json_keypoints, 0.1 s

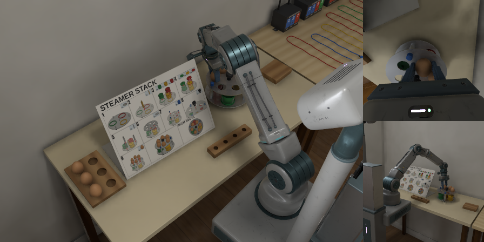R 584 -271 109, -7 -17 -98, 92 -39 1, 42. Base. Camera -161 700 1187, 46 -48 -75, -72 -70 0
{"arm": {"points": [592.1, -249.8, 226.4, 555.7, -258.7, 108.3, 612.6, -282.8, 108.7]}, "base": [0.0, 0.0, 0.000]}

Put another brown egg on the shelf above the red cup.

{"arm": {"points": [590.7, -251.3, 225.5, 548.1, -256.5, 107.0, 618.8, -286.5, 107.8]}}
